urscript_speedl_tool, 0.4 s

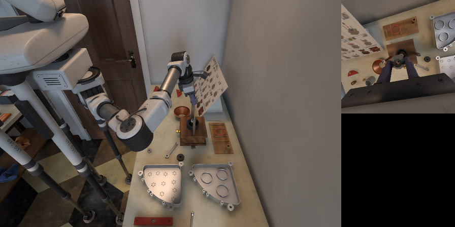R 89 511 664, 29 96 4, -2 5 -100, 35. Base. Camera 786, -3 67 74, 100 5 0

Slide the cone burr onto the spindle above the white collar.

speedl(in_tool([-0.007, 0.000, 0.025, 0.00, 0.00, 0.00]), a=5)
rq_move(198)
set_base([0.000, 0.000, 0.000])
